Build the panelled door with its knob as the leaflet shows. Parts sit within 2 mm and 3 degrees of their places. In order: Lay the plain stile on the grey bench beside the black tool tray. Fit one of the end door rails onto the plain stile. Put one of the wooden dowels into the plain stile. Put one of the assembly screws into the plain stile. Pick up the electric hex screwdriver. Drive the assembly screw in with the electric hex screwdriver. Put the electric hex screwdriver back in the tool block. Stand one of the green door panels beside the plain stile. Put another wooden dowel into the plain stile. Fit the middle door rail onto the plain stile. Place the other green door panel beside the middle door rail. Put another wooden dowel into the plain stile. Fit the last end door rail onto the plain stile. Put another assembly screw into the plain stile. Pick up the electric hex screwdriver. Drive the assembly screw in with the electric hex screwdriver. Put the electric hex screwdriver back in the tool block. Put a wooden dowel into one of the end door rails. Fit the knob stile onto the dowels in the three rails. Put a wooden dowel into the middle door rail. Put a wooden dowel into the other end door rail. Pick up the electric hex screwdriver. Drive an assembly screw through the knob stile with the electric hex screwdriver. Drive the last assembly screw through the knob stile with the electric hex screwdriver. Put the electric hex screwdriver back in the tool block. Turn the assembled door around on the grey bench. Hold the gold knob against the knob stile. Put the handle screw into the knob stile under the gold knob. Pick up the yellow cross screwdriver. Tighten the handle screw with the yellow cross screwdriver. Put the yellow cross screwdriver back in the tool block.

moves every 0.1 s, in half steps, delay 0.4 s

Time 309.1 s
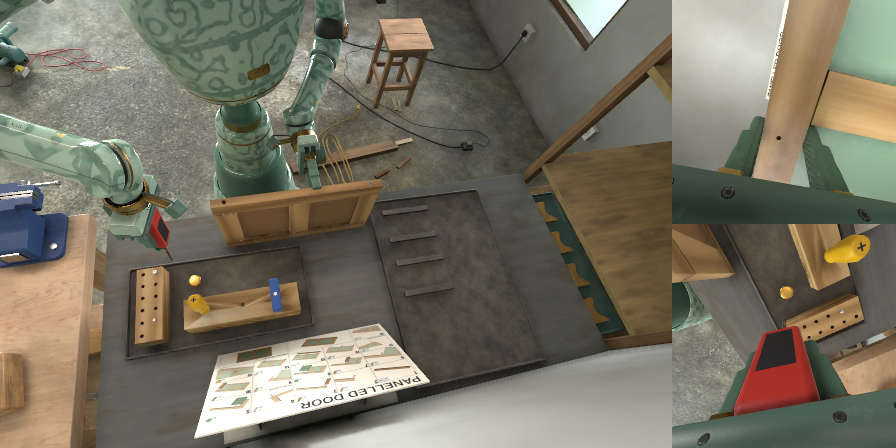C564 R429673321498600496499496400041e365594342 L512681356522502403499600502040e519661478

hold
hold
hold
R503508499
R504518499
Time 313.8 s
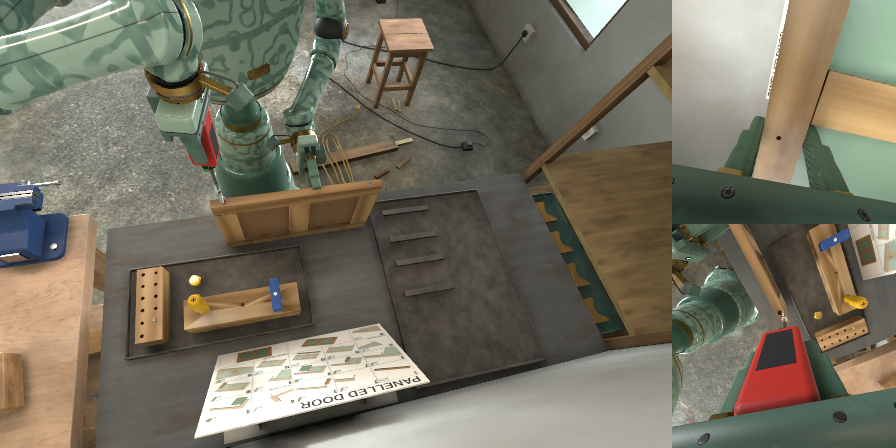C564 R463624342500600500498500400041e394585328 L512681356523502403499600502040e519661478

R498508518
R498512516
R499514508
R499514502
R497514501
R499508502
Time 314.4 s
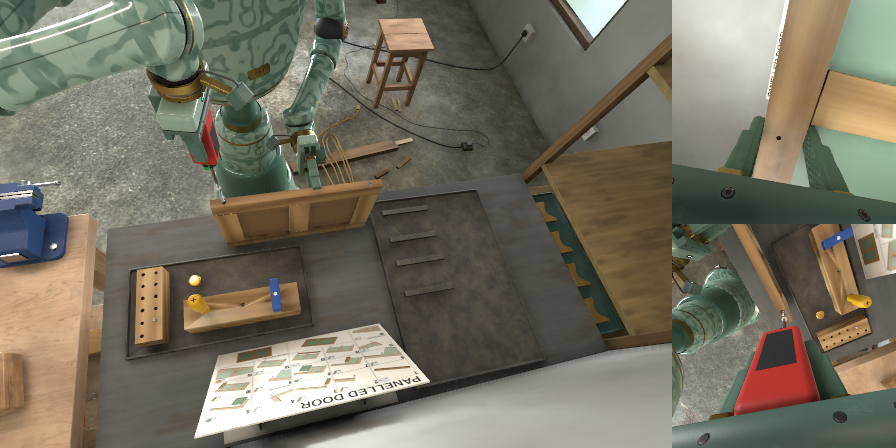C564 R462625344500600500498500400041e394586328 L512681356523502403499600502040e519661478

hold
hold
hold
hold
hold
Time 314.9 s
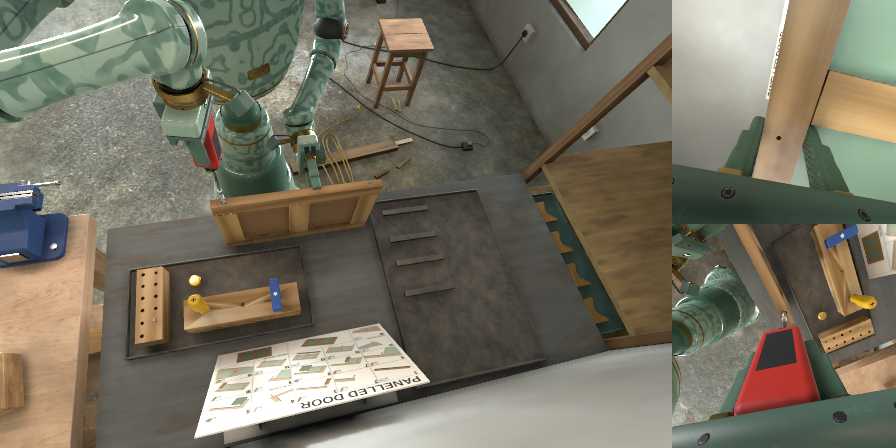C564 R462629344500600500498500400041e394588329 L512681356523502403499600502040e519661478

R499496502
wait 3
R497512501
R497526501
R497530501
R500526500
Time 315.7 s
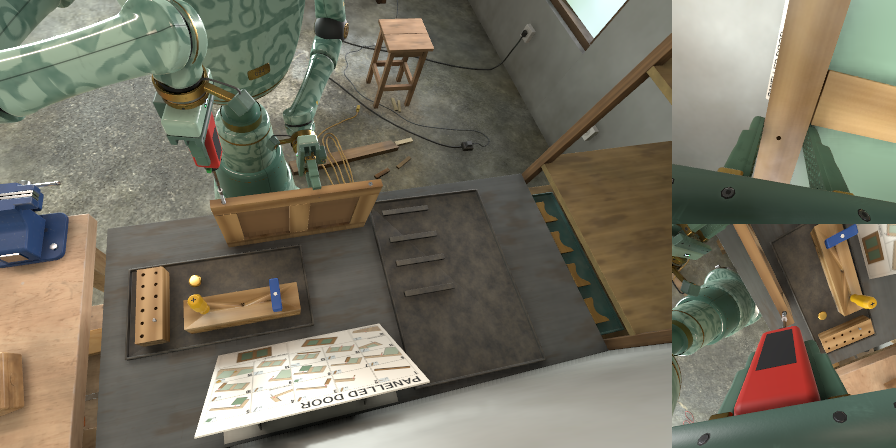C564 R462629344500600500498500400041e394588329 L512681356523502403499600502040e519661478

R500522500
R499516502
R499508502
R499502502
hold
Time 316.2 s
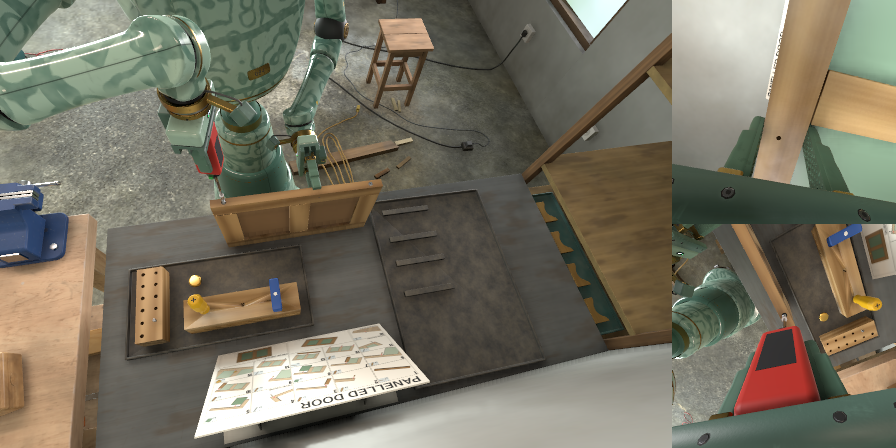C564 R462635344500600500498500400041e393591329 L512681356523502403499600502040e519661478

hold
R500498500
R500502500
R499508502
R499510502
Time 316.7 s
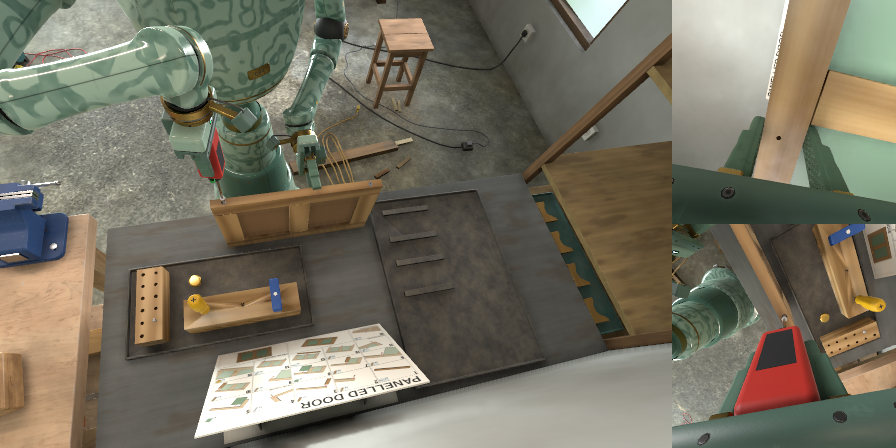C564 R462638344500600500498500400041e393592329 L512681356523502403499600502040e519661478

R500510500
R500514500
R500516500
hold
R498516499
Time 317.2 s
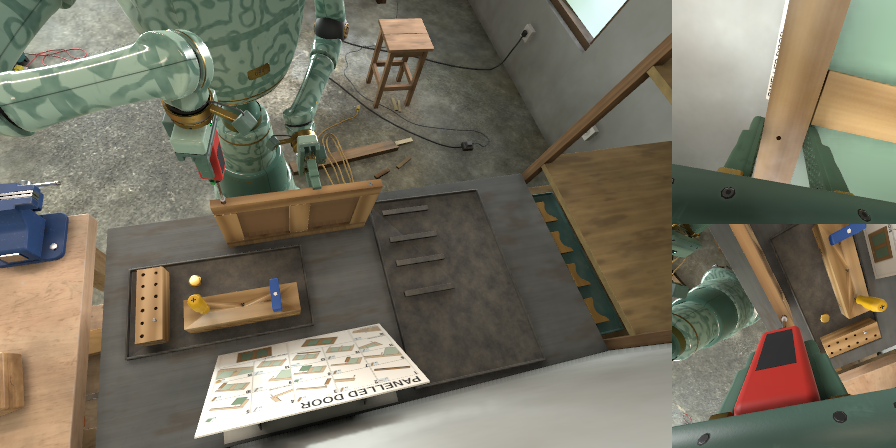C564 R462639344500600500498500400041e393593329 L512681356523502403499600502040e519661478

R498518499
hold
hold
R500516500
R500516500
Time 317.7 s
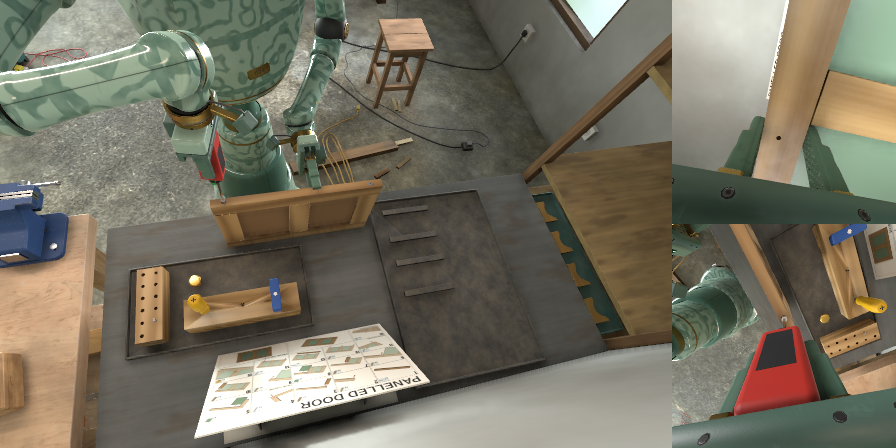C564 R462639344499600500499500400041e393593329 L512681356523502403499600502040e519661477

R500516500
R500516500
R500516500
R501516498
R501516498
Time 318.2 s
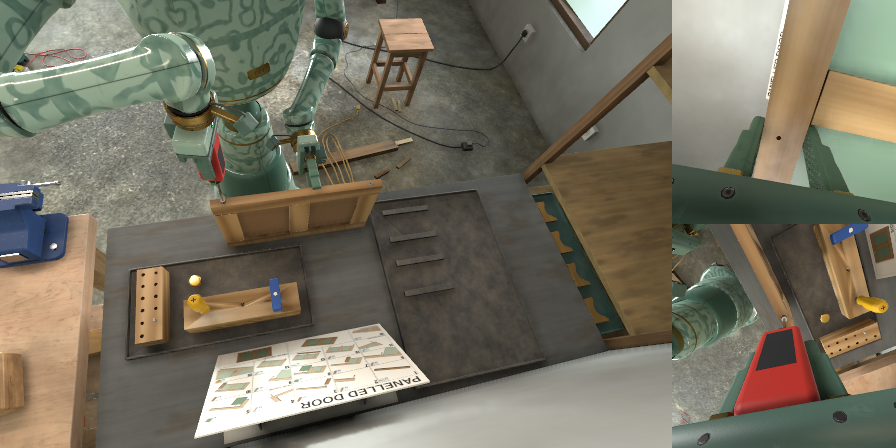C564 R462640345499600500500500400041e393593329 L512681356523502403499600502040e519661477

R500516500
R500516500
R500516500
R501516498
R501516498
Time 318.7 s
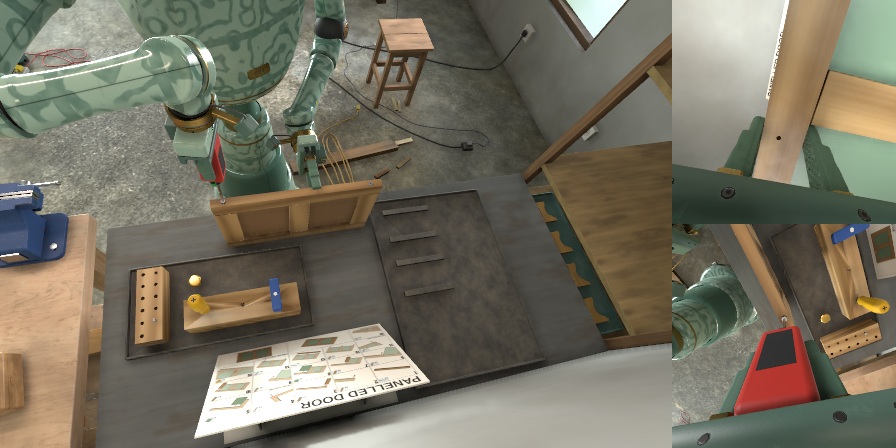C564 R462641345499600500500500400041e393594329 L512681356523502403499600502040e519661477

R500516500
R500516500
R500516500
R501516498
R501516498
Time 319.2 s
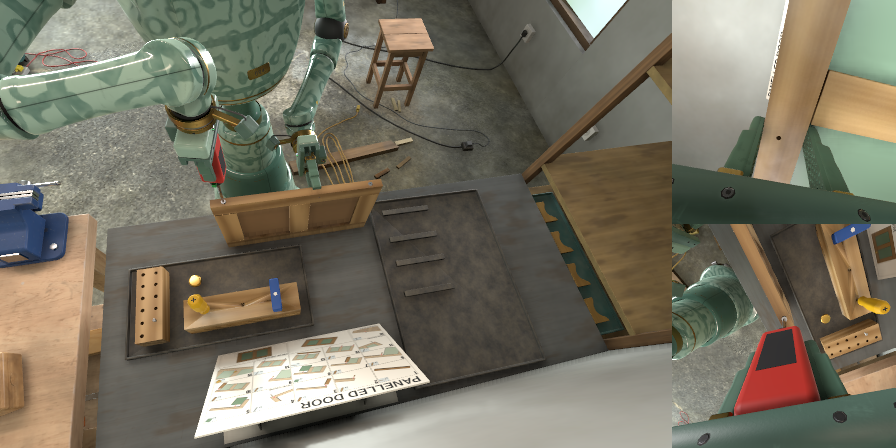C564 R462642345499600500500500400041e393594329 L512681356523502403499600502040e519661477

R500516500
R500516500
R500516500
R501516498
R501516498
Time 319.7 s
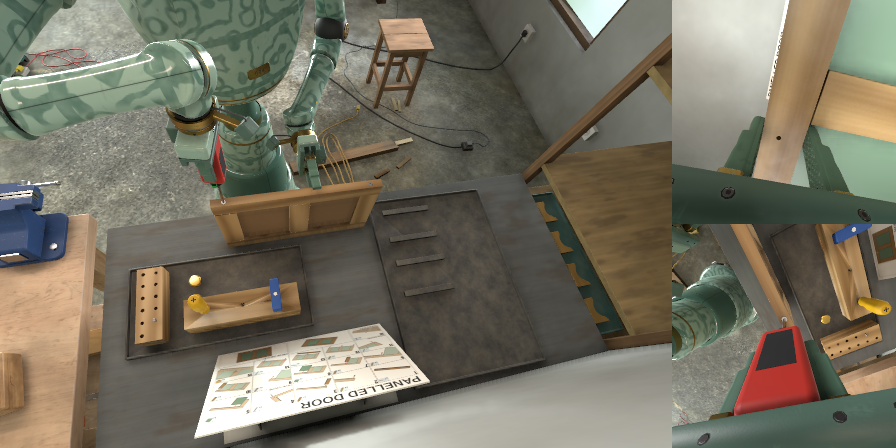C564 R462642345499600500501500400041e393595329 L512681356522502403499600501040e519661477

R501516498
R501516498
R501516498
R501518496
hold
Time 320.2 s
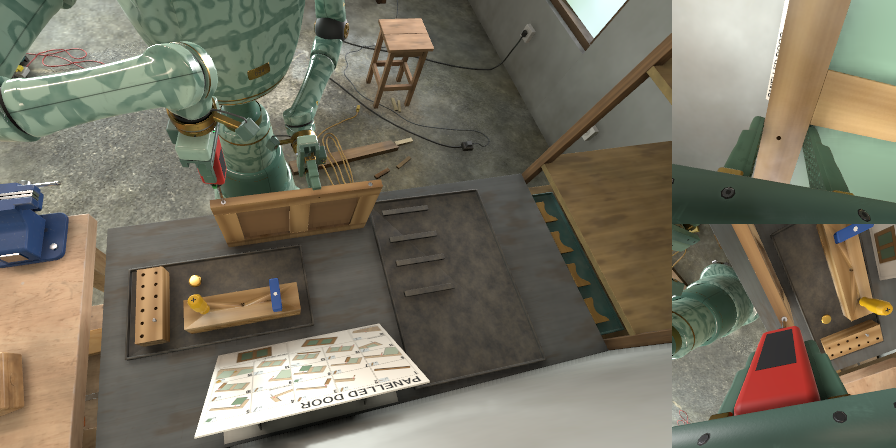C564 R462643345499600501501501400041e393595329 L512681356522502403500600502040e519661477

hold
hold
hold
hold
hold
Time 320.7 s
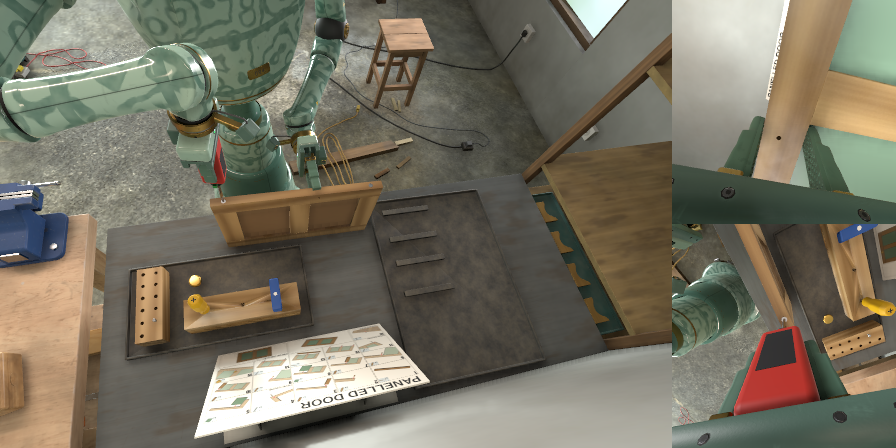C564 R462643345498600502502502400041e393595329 L512681356522502403500600502040e519661477

hold
hold
hold
hold
hold
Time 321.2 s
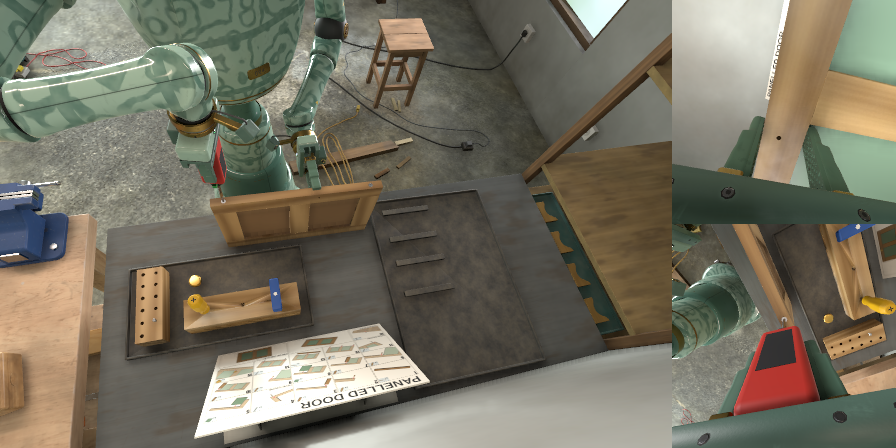C564 R462643345498600502501502400041e393595329 L512681356523502403500600502040e519661477

hold
R501512496495502496500
R501506496495496496500
R501500496495492496500
R501492498495490496500
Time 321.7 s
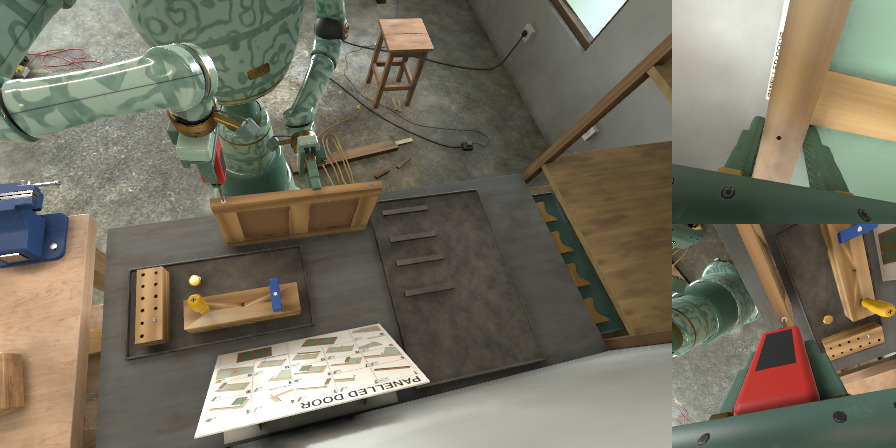C564 R462643345498600502503502400041e393595329 L512681356522502403500600502040e519661477

R500484500
R500478500
R499476502
R499478504
R499486502
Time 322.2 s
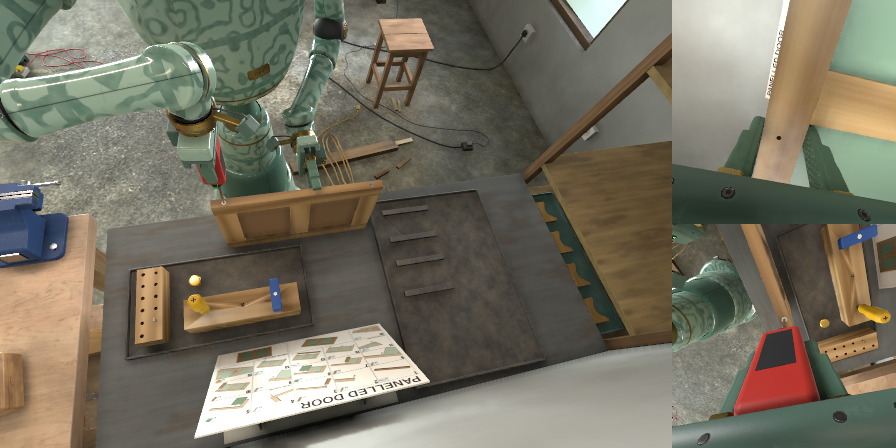C564 R462643345500600500509500400041e392595329 L512681356524502403500600502040e518661477

hold
hold
hold
R499478502 L499498502502500501500
R501462496502498501500 L501502503504500501519
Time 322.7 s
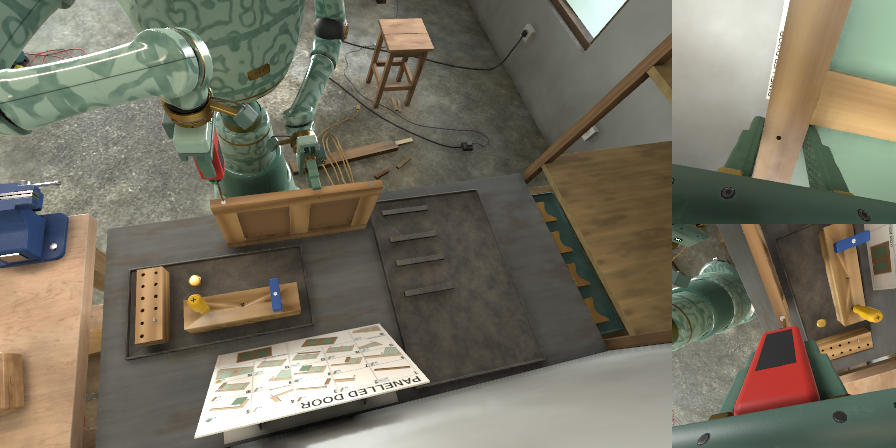C564 R462638344500600500509500400041e392592329 L512681356523502403500600502040e519661477

R507472469499496502500 L499502502
R515498435499494502500
R519528411500494500500
R520552403500494500500
R519570407500494500500
R518578413499494497500
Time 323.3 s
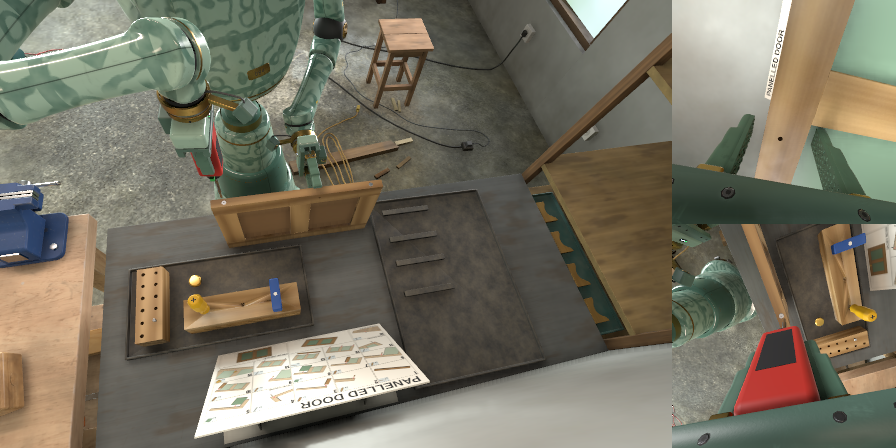C564 R463634342500600500511500401041e393589329 L512681356523503403499600503059e518661478

R516586421499494497500
R516592427501494498500
R514596433501492498500
R513598439499492497500
R511590451499492497500
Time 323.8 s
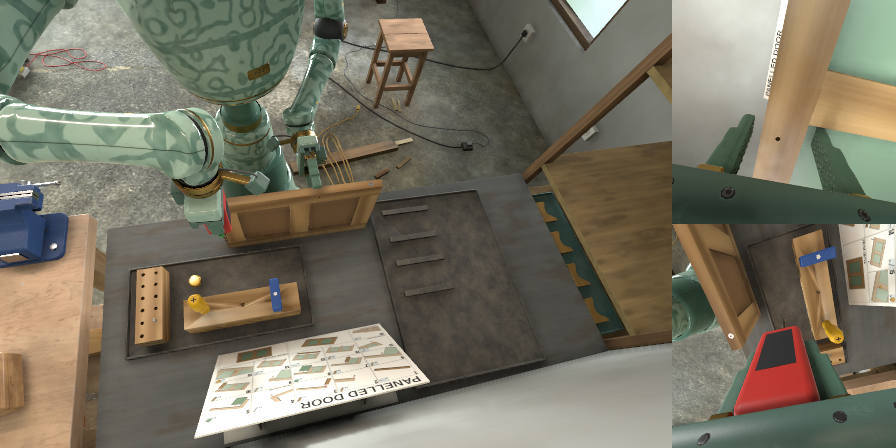C564 R468648318499600501516501401041e397594328 L512681356523504403499600504059e518661478

R508576465498492499500
R504554476498494499500
R503532486
R502514494
hold
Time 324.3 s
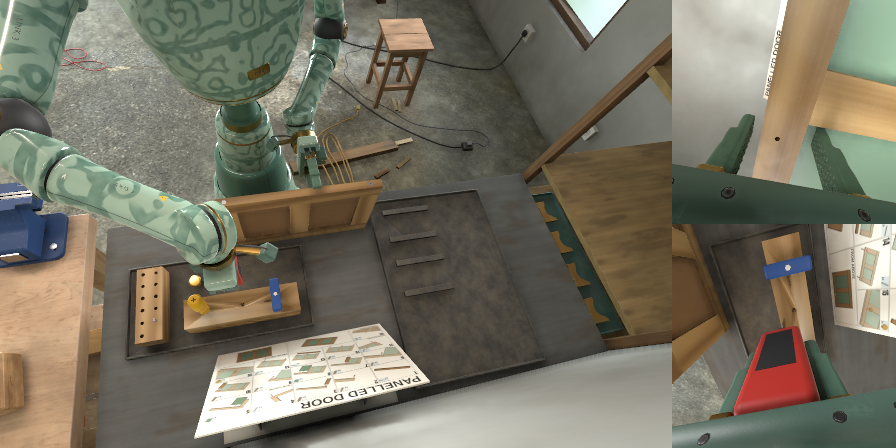C564 R471673301501600503522502403041e407604329 L512681356523504403499600504059e518661478

hold
hold
hold
R499510504 L494498521
R497522503 L493496544498502499500
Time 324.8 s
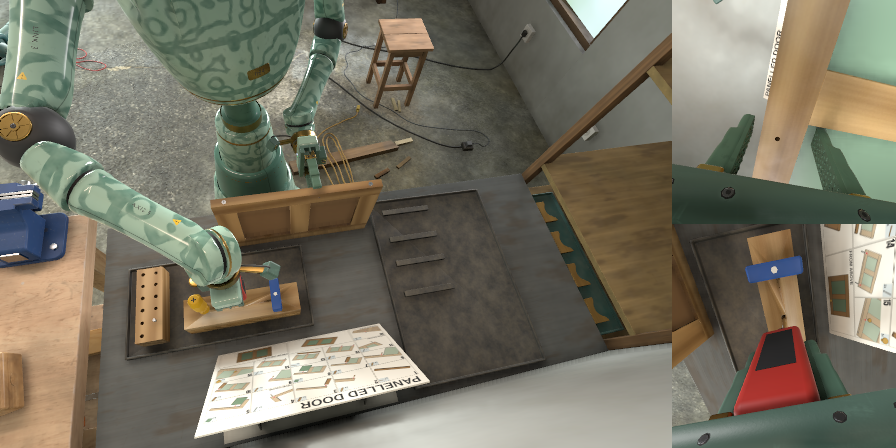C564 R472682297501600502525501403041e411608331 L512681356523504403499600504059e518661478

R497526503 L501494558496508492500
R499524504 L513490560493518483500
R501530503 L531482549493532468500
R501542503 L546476538495542454488
R501548503 L548474526502542446500
R501550503 L541472515506538441500
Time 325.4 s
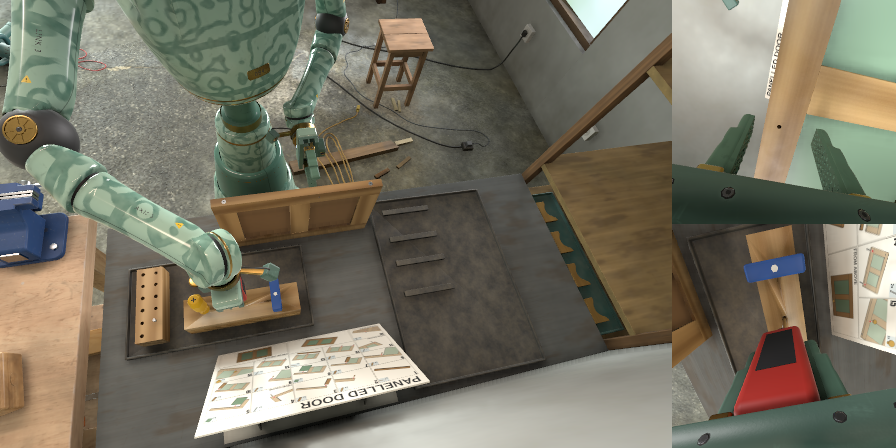C564 R472686297501600502525502403041e412610331 L511681363521502402502600503059e521661485

R499540504 L530470506509536439500
R499528504 L523470500512534438500
R499512502 L518472496513532439500
L512472491515532440500
L507474487515534440500
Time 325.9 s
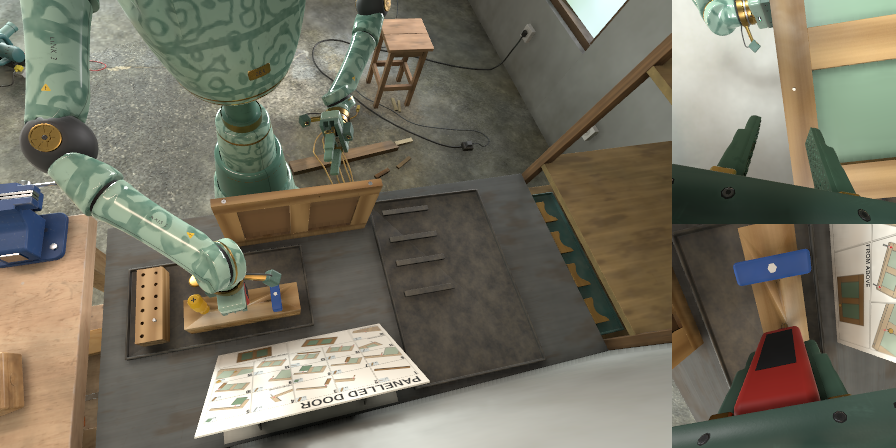C564 R472697297501600501525501403041e415616334 L521676372488501401541591496047e549648492

L503478486517536440500
L499482485519536441500
L493482483518538443500e536456441
L490484481520540445500
L485488482521542446500
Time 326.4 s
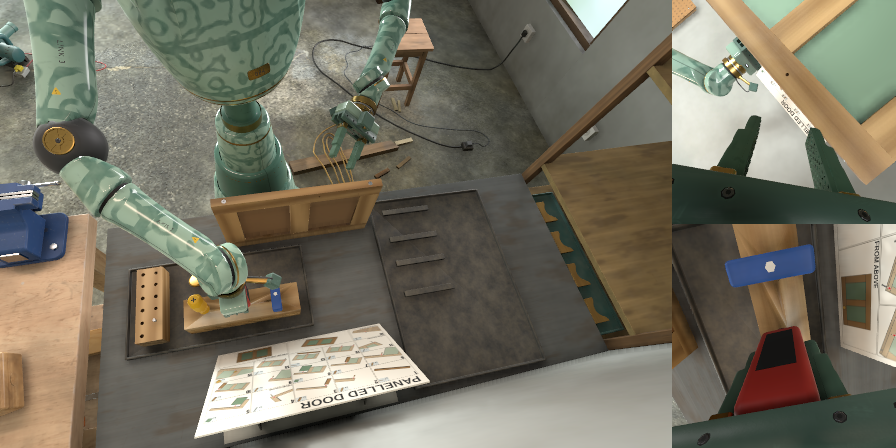C564 R472701297501600501525501403041e417618335 L526669371466526410581557486047e562637489

L483492481521542448500
L480494480522544451500
L475498480524546451500
L471502479524548451500
L465506479525548454500
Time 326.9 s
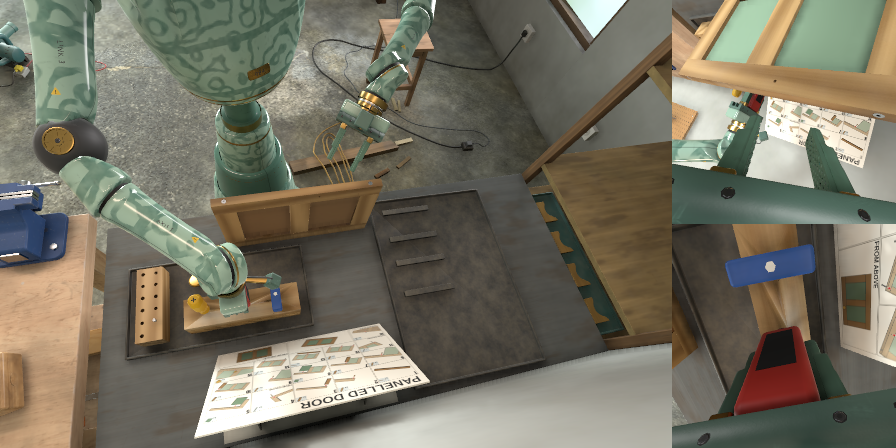C564 R472701297501600501525501403041e417618335 L524665365461563433590511457047e572622468

L461508479528548457500
L457514478529548460500
L453520477529548460500
L448524479529546461500
L449524482527542467500
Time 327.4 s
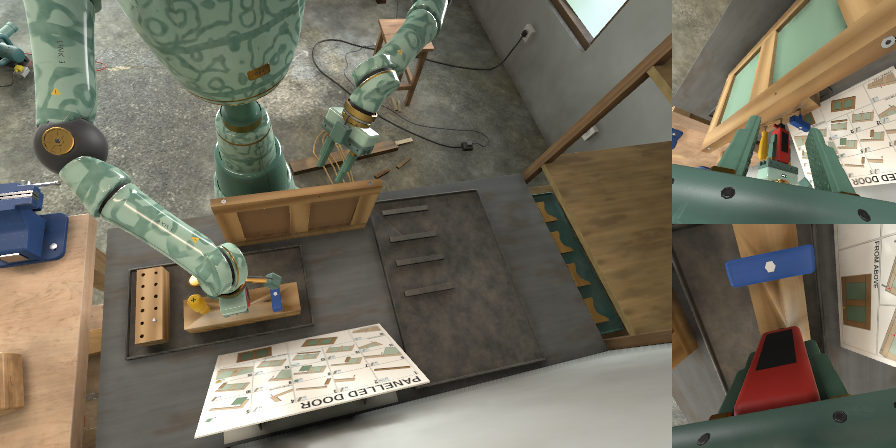C564 R472701297501600501525501403041e417618335 L518665360470587461567490426047e569612445

L460520488519530477500
L475512493511516487500
L490506499505508493500
R501498503502500501500
hold
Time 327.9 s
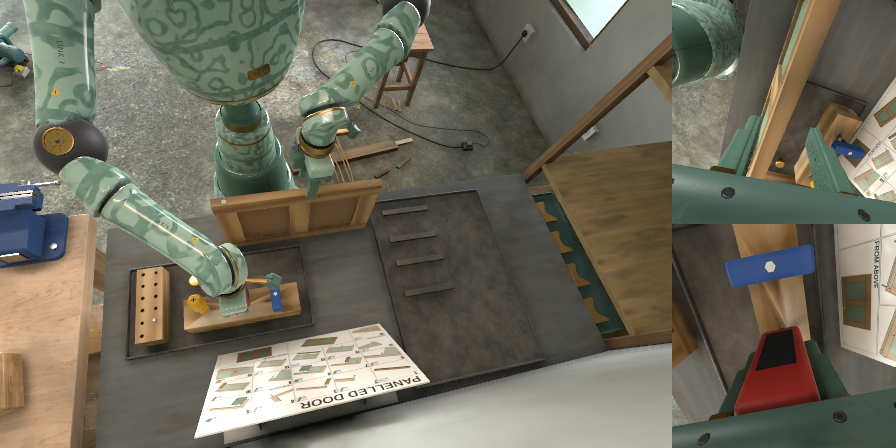C564 R472701297501600501525501403041e417618335 L506670354494600495527497404047e548604418

hold
R499496504
hold
hold
hold
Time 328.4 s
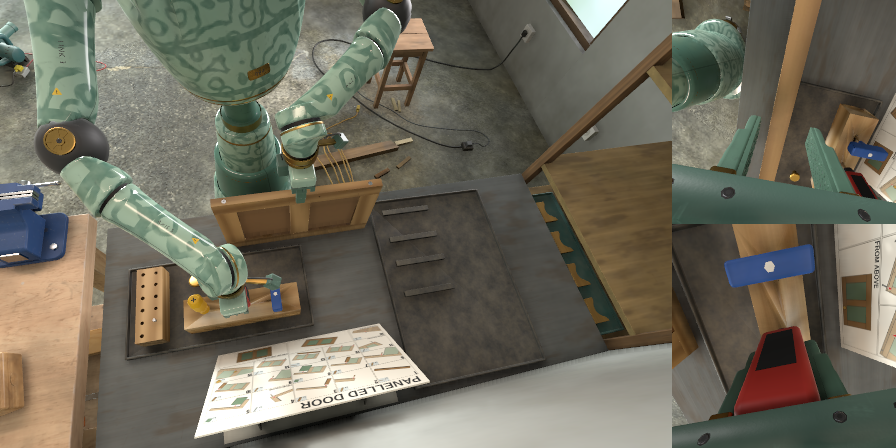C564 R472701297501600502525501403041e417618335 L502672353501600500519500402047e540604413

hold
R499498502500500500524 L499516508498498499500
L498536512
L499546510
R499498502 L499544504
L500538500
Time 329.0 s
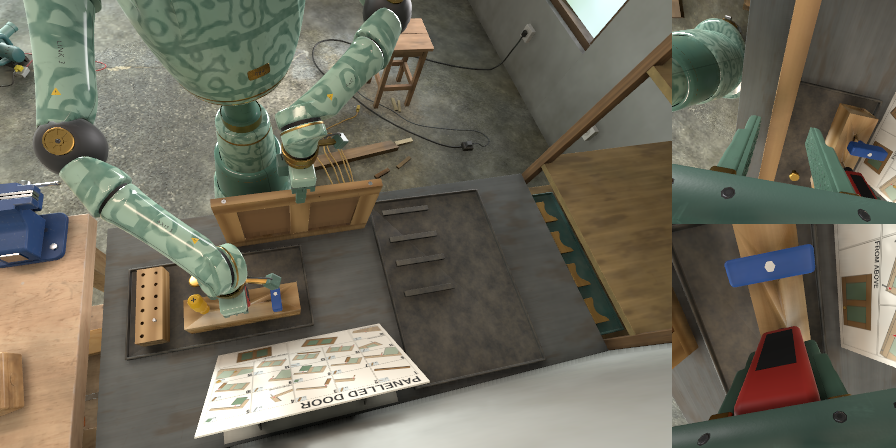C564 R472701297501600501525501403041e417618335 L502673353500600500519500402047e540604414

L500528500
L499514502
hold
L500500500
L500500500500500500460
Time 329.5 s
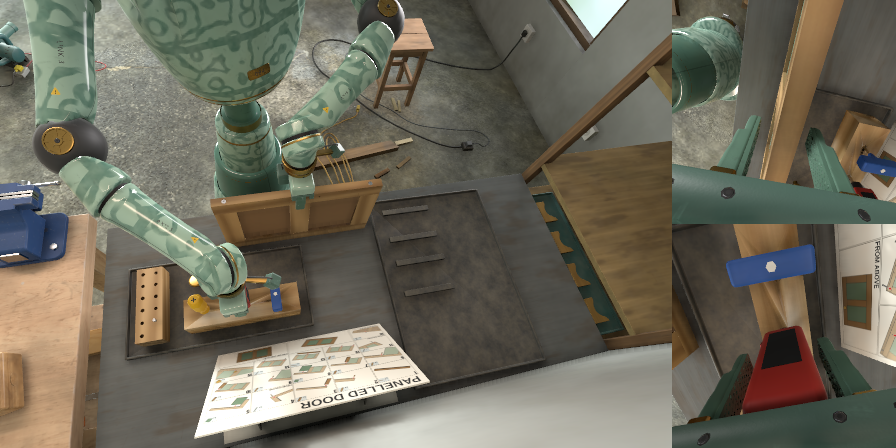C564 R472701298501600502525501403065e417618335 L502684354501600500520500402047e539610415

L500500500500500500460
L499498502500500500462
hold
hold
hold
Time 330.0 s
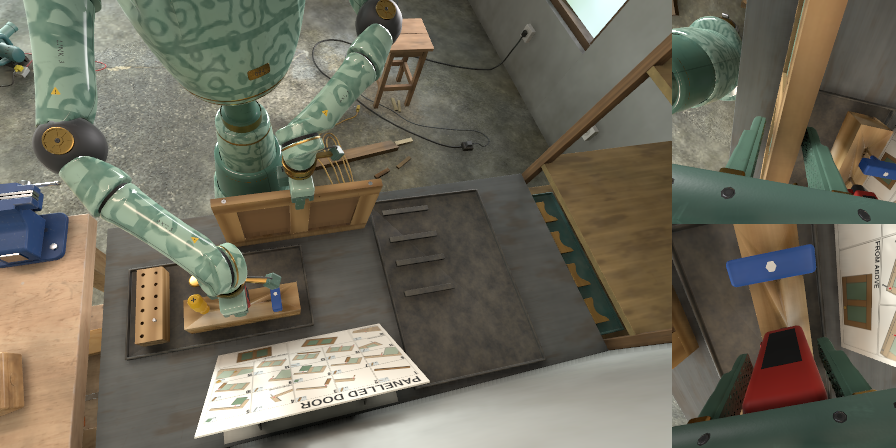C564 R472701298501600502525501403065e417618335 L502685354501600500520499402023e538611415

R499478502 L504486501500508500500
R500454500 L508476503500518500500
R500434500 L512476502498532499500
R499426502e477470487 L514486503498542499500
R499422502 L520486505500546500500
R499424502 L520486505500544500500
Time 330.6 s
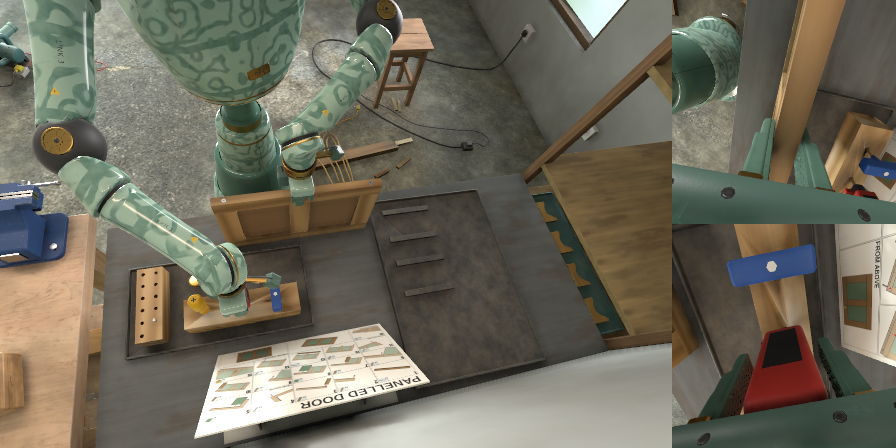C564 R472698298501600501525501403065e415616333 L503684355500600500516500401020e540611415

R494434498 L521488506499544497500
R490452499 L521494506499544497500
R492474499 L521492507498544499500
R496490501 L523492508498544499500
L525494507501544498500
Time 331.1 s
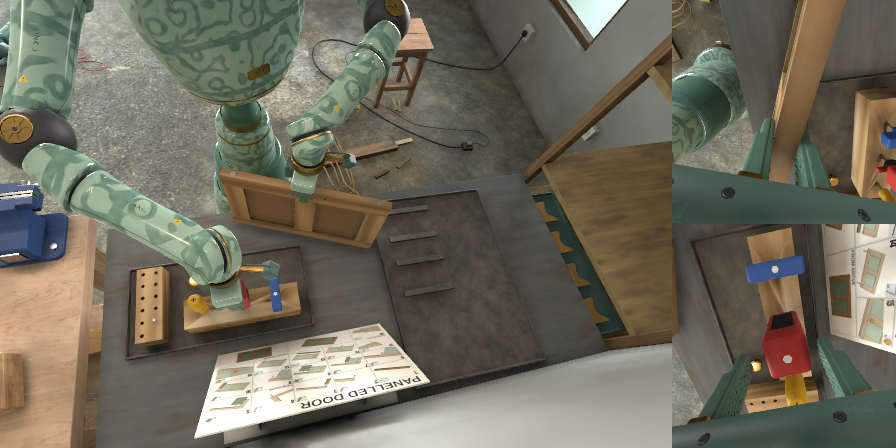C564 R472681297501600501525501403065e410609331 L507682355499600500479500402020e543611417

L527494508501544498500
L527492508498544499500e521498514
L527492508498546499500e521496514
L531492509498546499500e519498513
L531492509498544499500e519498513
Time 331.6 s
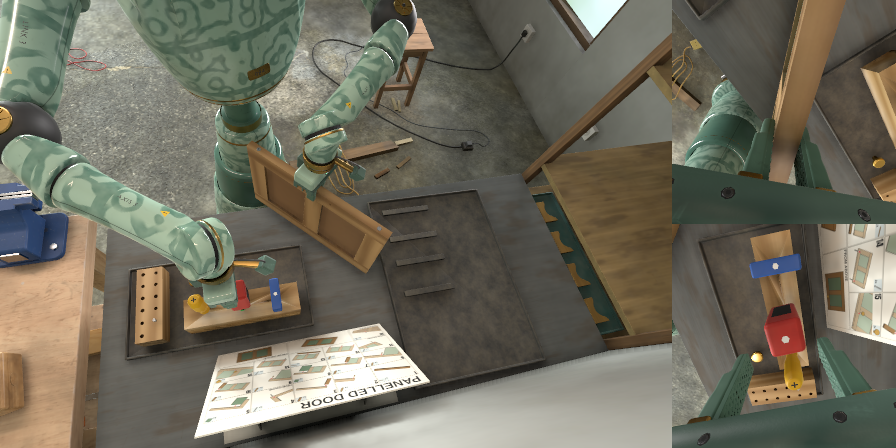C564 R471675297501600502525501403065e408605330 L513682357500600500440500420020e546612420

L532492511498544499500e520500516
L534494512500546500500e518500515
L536494511498546499500e519500513
L536494511499544497500e518500515
L536492511499544497500e518500515
